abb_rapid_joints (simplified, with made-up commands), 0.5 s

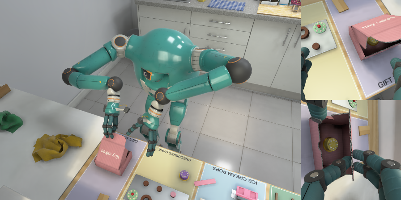R joints 88 52 -56 127 36 -85 83, 551 -47 134, 73 22 -65, 67 -1 74, 0, tips 0 -5 145, 12 9 146, -12 9 146. L joints 138 67 -114 125 -118 45 -13, 539 90 133, 56 -26 -79, -43 -90 0, 126, tips 0 75 146, 12 -74 147, -12 -74 147. Torso joints 400. Base. Camera 1040 400 931, -66 -32 -68, -40 91 -4
T_ROB_R: MoveAbsJ [88.1,52.2,-55.8,126.8,36.3,-85.4,82.7], v10, fine, tool0;
T_ROB_R: g_MoveTo 0.0;
T_ROB_R: Set_thumb [0.0,-5.3,145.5];
T_ROB_R: Set_index [11.5,9.2,146.2];
T_ROB_R: Set_middle [-11.5,9.3,146.4];
T_ROB_L: MoveAbsJ [138.1,67.4,-113.6,125.1,-118.2,44.9,-12.8], v10, fine, tool0;
T_ROB_L: g_MoveTo 126.1;
T_ROB_L: Set_thumb [0.0,75.2,145.5];
T_ROB_L: Set_index [11.5,-74.3,146.5];
T_ROB_L: Set_middle [-11.5,-73.7,146.5];
Set_torso [400.3];
Set_base [0.0,0.0,0.0];

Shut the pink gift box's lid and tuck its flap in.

T_ROB_R: MoveAbsJ [88.2,52.2,-55.9,126.8,36.3,-85.5,82.7], v10, fine, tool0;
T_ROB_R: Set_thumb [0.0,3.6,141.0];
T_ROB_R: Set_index [11.5,2.3,143.5];
T_ROB_R: Set_middle [-11.5,3.2,143.9];
T_ROB_L: MoveAbsJ [137.9,70.9,-117.9,118.2,-101.2,30.9,-47.9], v60, fine, tool0;
T_ROB_L: Set_thumb [0.0,75.9,145.3];
T_ROB_L: Set_index [11.5,-74.3,146.6];
T_ROB_L: Set_middle [-11.5,-72.9,146.3];
Set_base [-0.1,0.1,0.0];
